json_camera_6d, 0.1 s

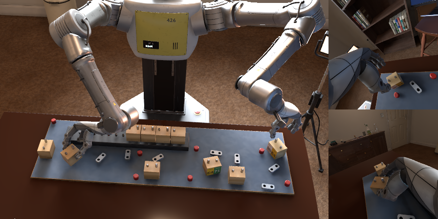R -319 143 1311, -51 85 13, -72 -51 48, 37, tips 14 23 134, 26 76 136, 7 77 135, -11 47 60. L 407 78 1296, -1 69 72, -91 30 -30, 60, tips 12 -13 134, 25 -89 135, 7 -89 135, -11 -44 71. Base. Camera 1116, 1 -69 -72
{"right": {"position": [-0.319, 0.143, 1.311], "rotation": [-0.473, -0.151, -0.868, -0.717, -0.506, 0.479], "gripper": 0.037, "thumb": [0.014, 0.023, 0.134], "index": [0.026, 0.076, 0.136], "middle": [0.007, 0.077, 0.135], "ring": [-0.011, 0.047, 0.060]}, "left": {"position": [0.407, 0.078, 1.296], "rotation": [0.424, 0.658, -0.622, -0.906, 0.304, -0.296], "gripper": 0.060, "thumb": [0.012, -0.013, 0.134], "index": [0.025, -0.089, 0.135], "middle": [0.007, -0.089, 0.135], "ring": [-0.011, -0.044, 0.071]}, "base": [0.000, 0.000, 0.000]}

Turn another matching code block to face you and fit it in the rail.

{"right": {"position": [-0.320, 0.148, 1.317], "rotation": [-0.473, -0.151, -0.868, -0.717, -0.506, 0.479], "gripper": 0.023, "thumb": [0.019, 0.066, 0.117], "index": [0.023, 0.052, 0.127], "middle": [0.006, 0.056, 0.127], "ring": [-0.011, 0.046, 0.060]}, "left": {"position": [0.407, 0.078, 1.296], "rotation": [0.424, 0.658, -0.622, -0.906, 0.304, -0.296], "gripper": 0.060, "thumb": [0.012, -0.013, 0.134], "index": [0.025, -0.089, 0.135], "middle": [0.007, -0.089, 0.135], "ring": [-0.011, -0.044, 0.071]}, "base": [0.000, 0.000, 0.001]}
